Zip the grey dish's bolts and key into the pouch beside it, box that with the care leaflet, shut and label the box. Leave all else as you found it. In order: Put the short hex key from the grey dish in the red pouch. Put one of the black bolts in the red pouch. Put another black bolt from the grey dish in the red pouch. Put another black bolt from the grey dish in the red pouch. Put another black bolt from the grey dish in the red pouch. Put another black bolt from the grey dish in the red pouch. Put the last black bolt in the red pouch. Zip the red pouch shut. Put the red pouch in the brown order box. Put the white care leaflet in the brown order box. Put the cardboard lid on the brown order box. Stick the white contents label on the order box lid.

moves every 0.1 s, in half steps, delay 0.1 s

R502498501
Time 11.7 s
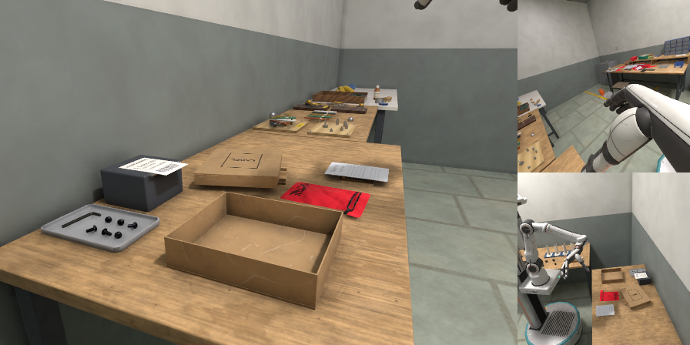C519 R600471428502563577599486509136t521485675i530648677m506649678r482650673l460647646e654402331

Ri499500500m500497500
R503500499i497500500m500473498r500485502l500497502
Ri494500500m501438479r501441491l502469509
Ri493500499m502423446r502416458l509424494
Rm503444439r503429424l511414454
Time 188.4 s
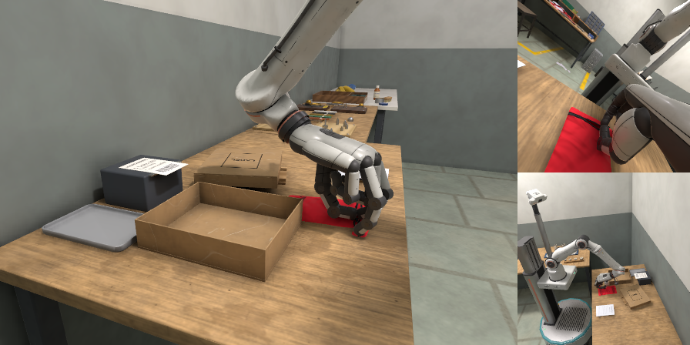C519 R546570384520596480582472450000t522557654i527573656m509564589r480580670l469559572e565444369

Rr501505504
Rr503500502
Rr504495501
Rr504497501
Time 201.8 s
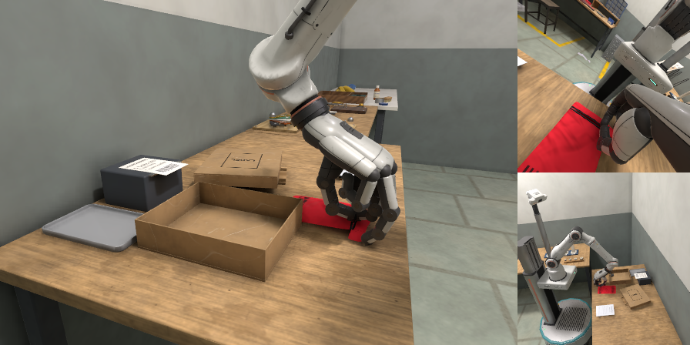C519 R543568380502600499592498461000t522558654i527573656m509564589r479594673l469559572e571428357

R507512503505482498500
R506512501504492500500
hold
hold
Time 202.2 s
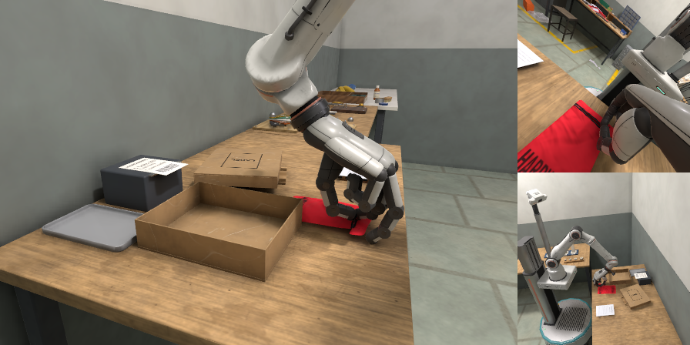C519 R544568381502600499596498471000t522558654i527573656m509564589r479595673l469559572e571427355

R506504501491504500500
R505498503476510499500
R503496504469512501500r499504501
R500494500467514500500r500499500
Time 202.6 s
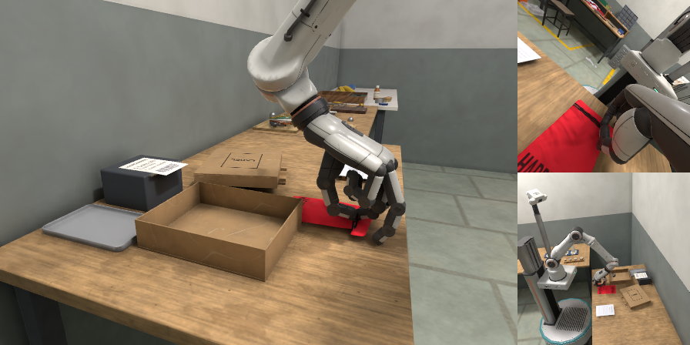C519 R544567380502599487594493467000t522558654i527573656m509564589r479604676l469559572e571430361

R502500501469516501500
R504508502472518502500
R504508500481512502500
hold
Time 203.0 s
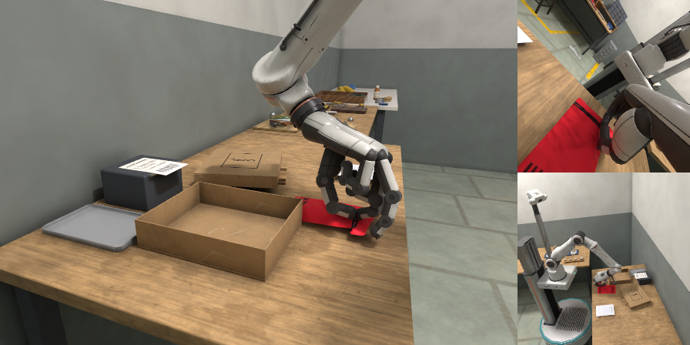C519 R544568379499594465590486458000t522558654i527573656m509564589r479603676l469559572e571436370

hold
hold
Rr504490497
Rr502488499
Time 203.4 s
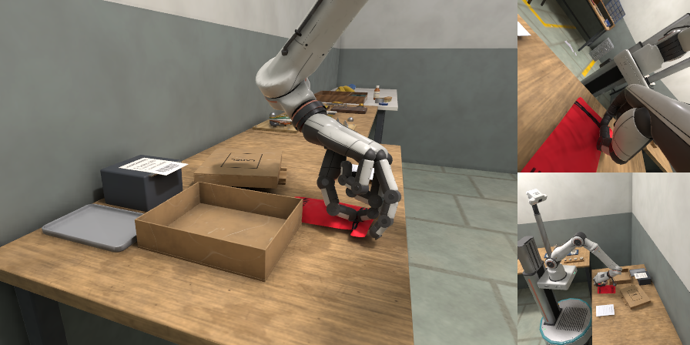C519 R544568379498593464589485458000t522558654i527573656m509564589r479603676l469559572e571436370

Rr501488499
Rr500490499
Rr501488498
hold
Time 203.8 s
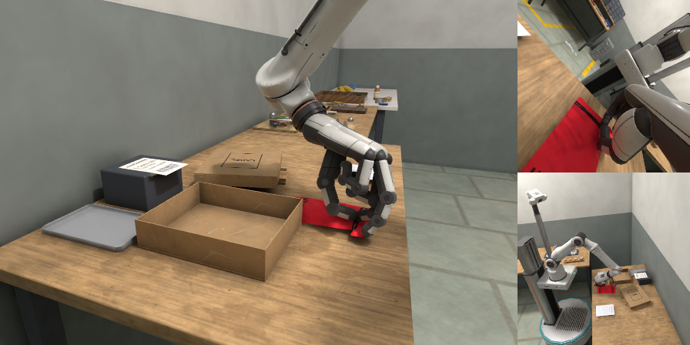C519 R544568379498593464589485458000t522558654i527573656m509564589r481587674l469559572e571436370

hold
hold
hold
R503500499512500503500
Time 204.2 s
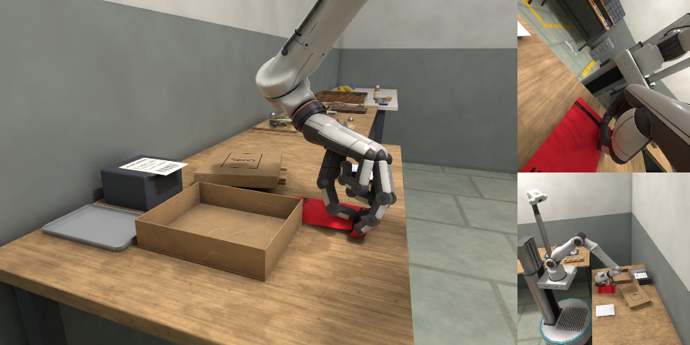C519 R544568379498593464589485458000t522558654i527573656m509564589r482580673l469559572e571436370

R504502497522498504500
R504502495527498504500
R504502497524498505500
R501500498514498502500
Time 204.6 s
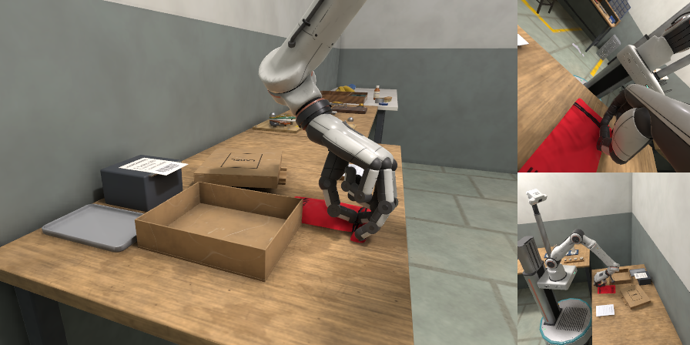C519 R544569380495598482590496457000t522558654i527573656m509564589r482580673l469559572e573430363

hold
hold
R503498499
hold
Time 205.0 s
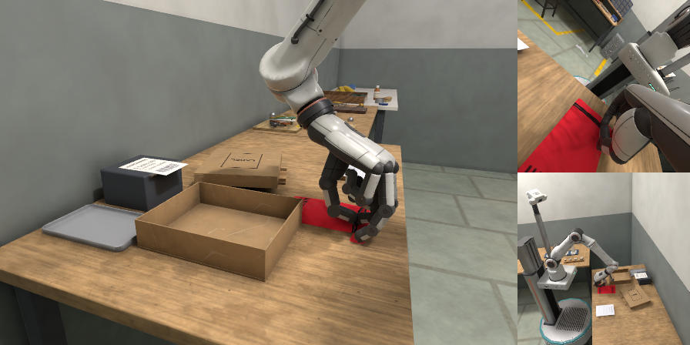C519 R544569380496599483590497458000t522558654i527573656m509564589r482580673l469559572e573429363

hold
R503500499
R503502499
R503502499
Rr501501500
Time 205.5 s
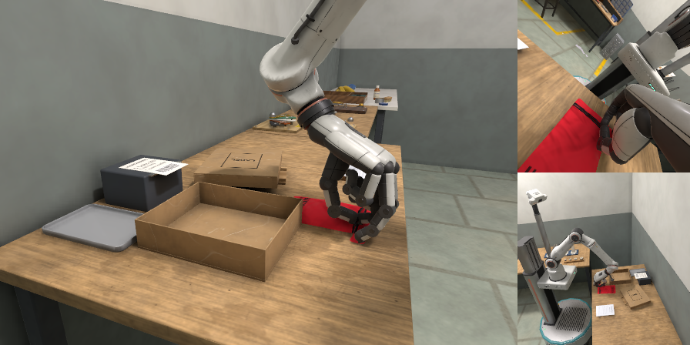C519 R544569379496598483590497458000t522558654i527573656m509564589r482579672l469559572e573429363

hold
hold
R501502503492506498500r501502501
R503502504482510496500r500502502
R503502504476512495500r499500501
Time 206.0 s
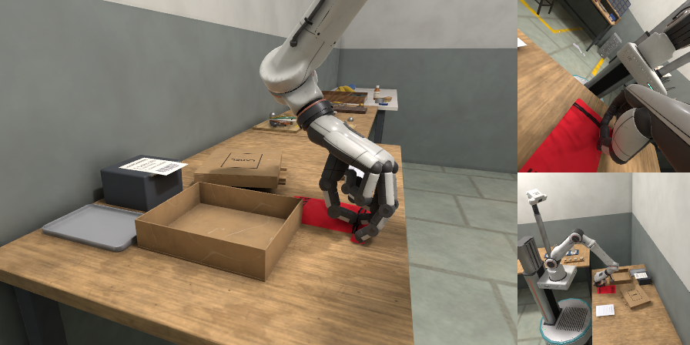C519 R544570379497597477589492454000t522558654i527573656m509564589r483581673l469559572e572432366

R503500504476512495500
R503502504476512495500
R503502504478512494500r500499499
R503502504487508496500
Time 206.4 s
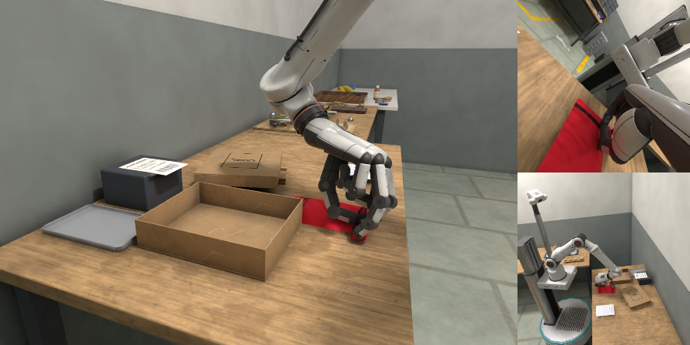C519 R544570379498592460584480449000t522558654i527573656m509564589r482580673l469559572e571440374

hold
R503498499499500502500
hold
hold
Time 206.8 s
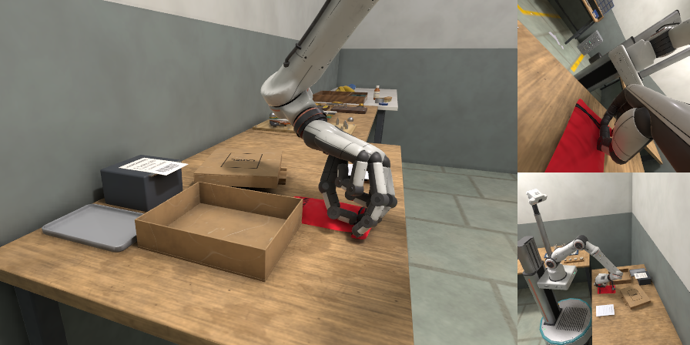C519 R544570379497591458583479449000t522558654i527573656m509564589r482580673l469559572e571441375

R501496498510500494500
R499494497522498486500
R500494496525496485500
R500494496524498487500
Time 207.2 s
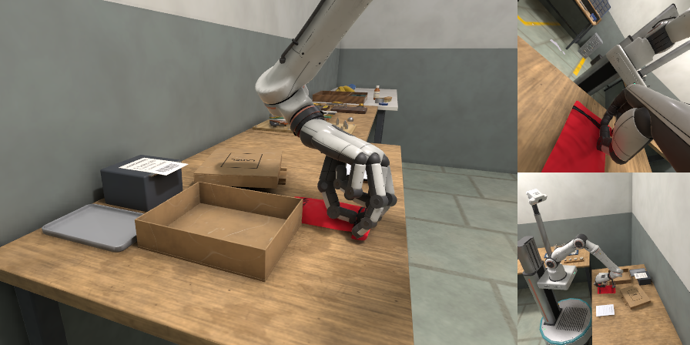C519 R545569380505595470582479447000t522558654i527573656m509564589r482580673l469559572e569439371

R501498498516498490500
R500502500510498494500
R502506501
R503506499
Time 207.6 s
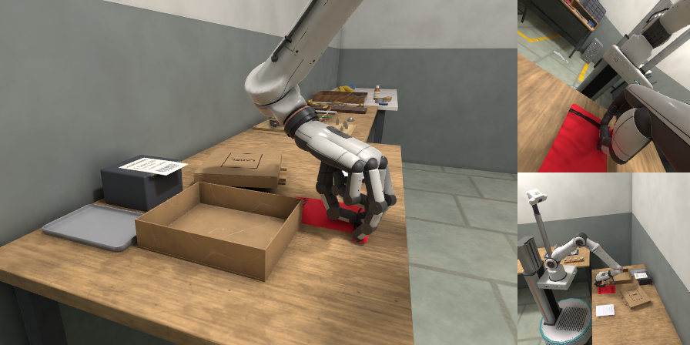C519 R545569380511597478582479446000t522558654i527573656m509564589r482580672l469559572e568439368

hold
hold
R502504501489498504500r500501502
R502502501477494507500
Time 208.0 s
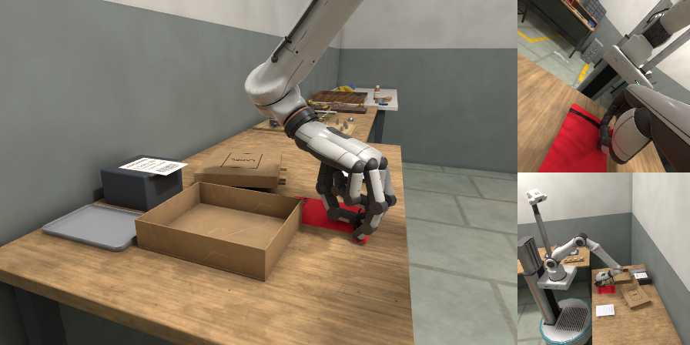C519 R545570380510596475582478448000t522558654i527573656m509564589r482579673l469559572e568440369

R504498502477490507500
R502496501482484505500
R502498501491478500500r500499499
R500500500499474497500
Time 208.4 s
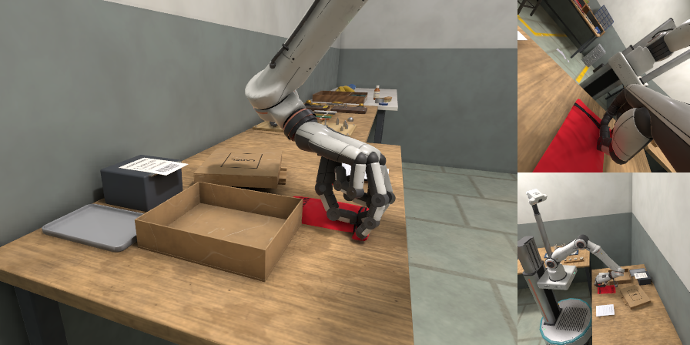C519 R545569380511592463588474461000t522558654i527573656m509564589r482580674l469559572e566443371

R500500500502482496500
hold
hold
hold
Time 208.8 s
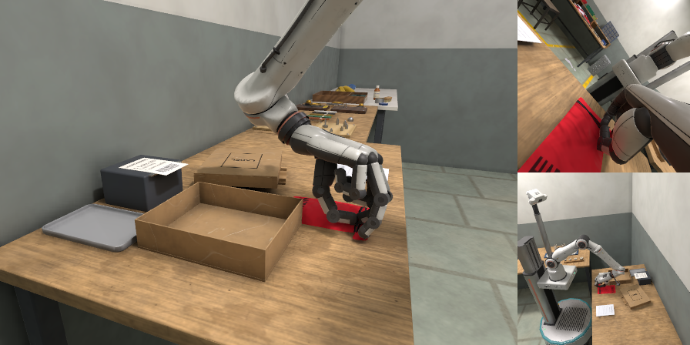C519 R545570380515592465591473468000t522558654i527573656m509564589r482580673l469559572e564444369

Rr501492495
hold
hold
hold
hold
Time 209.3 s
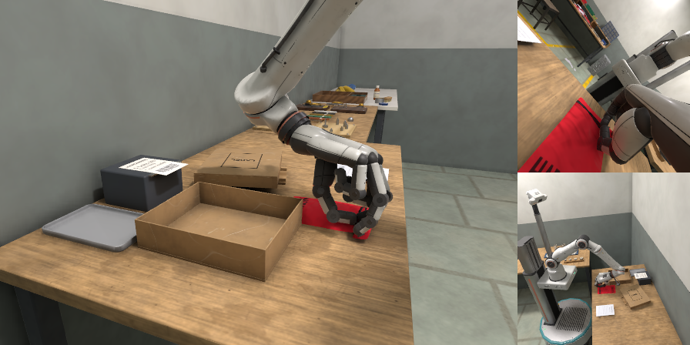C519 R545570380515592465591473468000t522558654i527573656m509564589r483572668l469559572e564444369

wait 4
R501496498515500496500
R500496496528500493500
R500498496525498494500
R501504498515500496500
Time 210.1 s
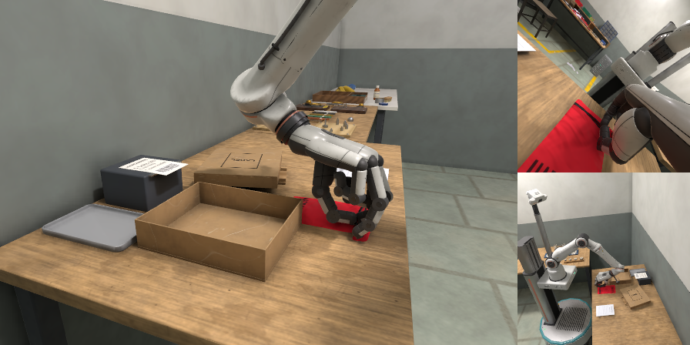C519 R545570380519596478590474464000t522558654i527573656m509564589r483572668l469559572e564442365

R502508501
R502508501r500499500
R502508501
R503508499502500501500r500498501
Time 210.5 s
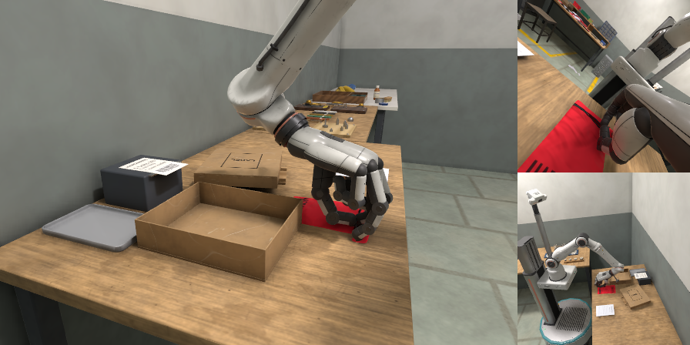C519 R545570380519596480590474464000t522558654i527573656m509564589r483572667l469559572e563442365

Rr501497501
hold
R502506501500500500500r501497502
R502502501490492502500r501498501
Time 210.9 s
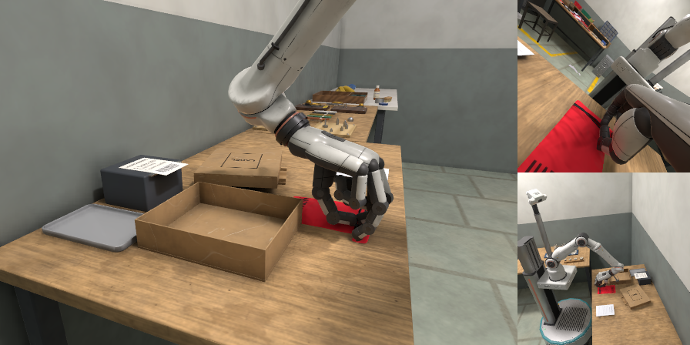C519 R545570380519596479590475465000t522558654i527573656m509564589r484570668l469559572e563442365

R502498501480484504500r500499501
R502496501485474504500r499501499
R502496501495470502500r499502499
R503498499500480500500
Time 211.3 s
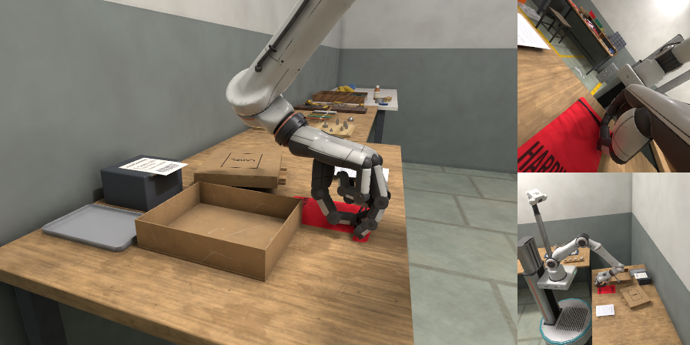C519 R545570380521594473595474484000t522558654i527573656m509564589r483570668l469559572e562442363

hold
hold
hold
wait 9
R501496498514498498500
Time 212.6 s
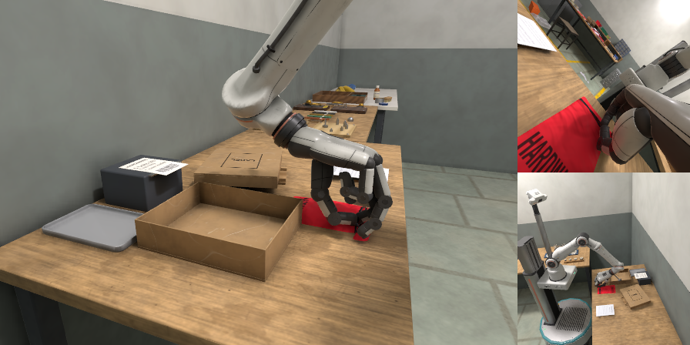C519 R545570380522594474596474486000t522558654i527573656m509564589r483571668l469559572e562442363

R502494496528498498500
R503496495528500498500
R501502498518500500500
R500506500507500499500
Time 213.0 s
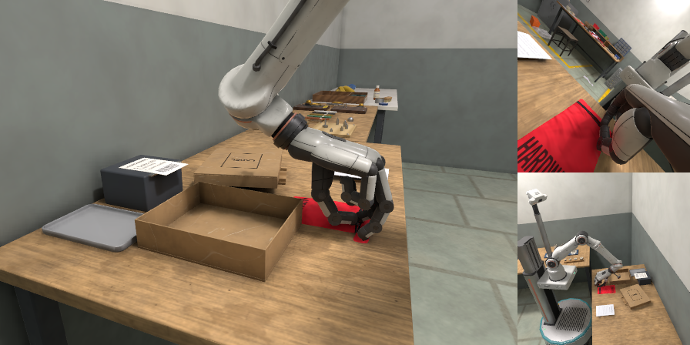C519 R545569380524597490595475483000t522558654i527573656m509564589r483571668l469559572e562439358

R502508501
R502510501
hold
hold
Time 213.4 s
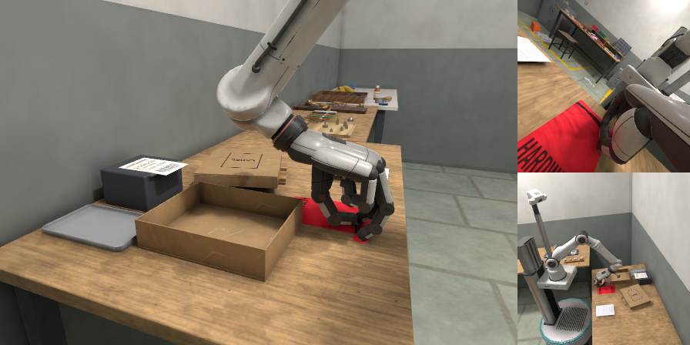C519 R545570380524597491595475483000t522558654i527573656m509564589r483571667l469559572e561440358

Rr499505504
hold
hold
Rr500507505
Rr500509505
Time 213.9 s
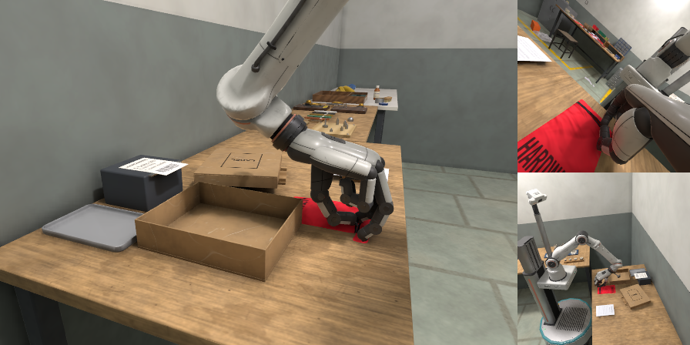C519 R545569380524597490595475483000t522558654i527573656m509564589r483572668l469559572e561440358

Rr500510505
Rr499512505
Rr499507504
Rr499504504
hold
